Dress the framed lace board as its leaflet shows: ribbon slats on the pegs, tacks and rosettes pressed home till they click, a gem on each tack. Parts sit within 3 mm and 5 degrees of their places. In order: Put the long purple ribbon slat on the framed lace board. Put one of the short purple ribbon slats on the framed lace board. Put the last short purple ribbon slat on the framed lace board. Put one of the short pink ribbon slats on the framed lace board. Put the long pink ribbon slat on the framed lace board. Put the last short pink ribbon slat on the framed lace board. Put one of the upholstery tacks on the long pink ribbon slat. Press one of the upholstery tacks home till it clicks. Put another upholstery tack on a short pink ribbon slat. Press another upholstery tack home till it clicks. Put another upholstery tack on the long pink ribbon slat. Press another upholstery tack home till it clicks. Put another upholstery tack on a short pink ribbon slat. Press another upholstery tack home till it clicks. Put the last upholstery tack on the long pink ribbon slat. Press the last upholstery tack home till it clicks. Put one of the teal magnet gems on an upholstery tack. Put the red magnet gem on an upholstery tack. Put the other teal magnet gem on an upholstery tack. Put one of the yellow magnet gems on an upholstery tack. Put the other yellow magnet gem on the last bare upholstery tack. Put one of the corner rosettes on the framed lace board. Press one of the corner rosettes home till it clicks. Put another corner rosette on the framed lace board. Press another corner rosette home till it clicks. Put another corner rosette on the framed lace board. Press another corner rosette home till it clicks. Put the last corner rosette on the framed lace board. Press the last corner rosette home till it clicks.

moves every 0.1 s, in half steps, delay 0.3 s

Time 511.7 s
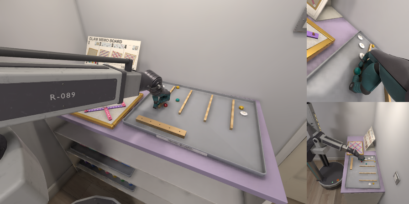C536 R506616401500600500545500589013t518525604i517570605m507536587r492532578l482532570e483557357

hold
Rt500503500i501496500
R500502500t500502500i500496500
Rt500502500i500496500
Rt500499500i499500500
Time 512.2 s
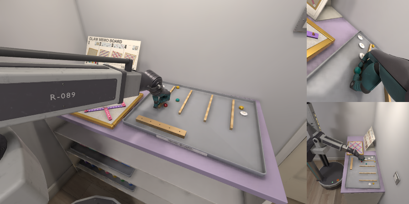C536 R506616401500600500545500589007t518529604i518567605m507536587r492532578l482532570e483557357

Rt500500499i500498499m500500499r500499499
Rt500502498i501496498m500498496r500499496l501499497
Rl501499496
Rt501503499i501496499m500498496r500499496l502499496
Ri500496499m500498496r500499496l502499496
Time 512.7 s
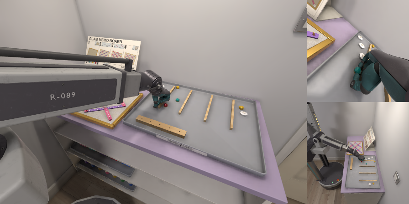C536 R506616401500600500545500589006t518529604i518565605m507536587r492531578l482532570e482557357

Rm500498496r500499496l501500496
Rt500503499m500499496r500499496l501500497
Ri501496499m500499496r500499496l501500497
R503500501t499503499m500499496r500499496
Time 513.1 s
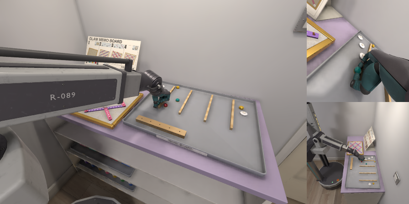C536 R506616401500600500545500589003t518531603i518564604m507534582r492530574l483531565e482557357

R503494501
R502488499m500500497r500500496l500501499
R500484500
R500482500
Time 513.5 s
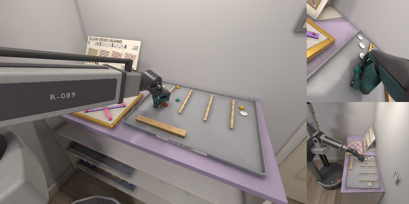C536 R506616401500600500545500589002t518531604i518564605m507532577r492529570l484530561e483557357

R501478502i500495498m500501498r499500497
R501464502
R498446501499498498500
R479446506499490498500
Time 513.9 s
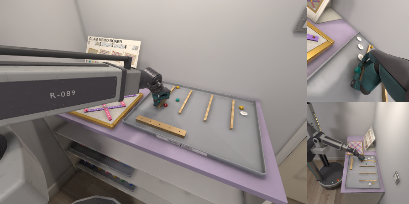C536 R506613401500600500545500589002t517531604i518564605m507532574r492529567l483531559e482555356

R450464514500476500500
R426486520501468502500
R416498521501464502500
R414502520501462502500
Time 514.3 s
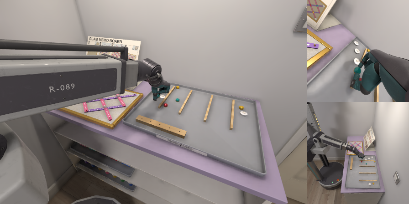C536 R504603401501600500543500590002t517531604i518564605m507533572r492529566l483531559e481547356

R414502522500462500500
R414500522501462502500
R413500523501462502500
R414502522501462502500
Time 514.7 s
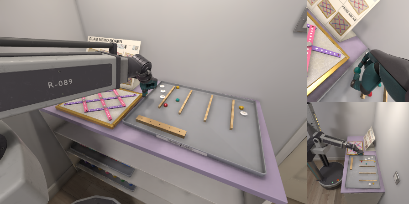C536 R488601405501600500519500598002t517531604i518564605m507533572r492529566l483531559e472545358

R414502522501462502500
R418502521501462502500
R424500519501466502500
R440506515499472503500
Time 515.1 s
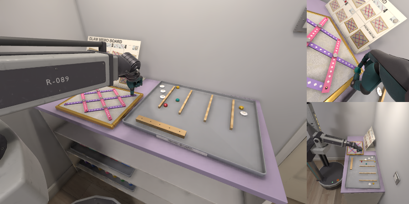C536 R470601410501600500492500600002t517531604i518564605m507533572r492529566l483531559e463545361

R459514510499480503500
R477516506501488502500
hold
hold
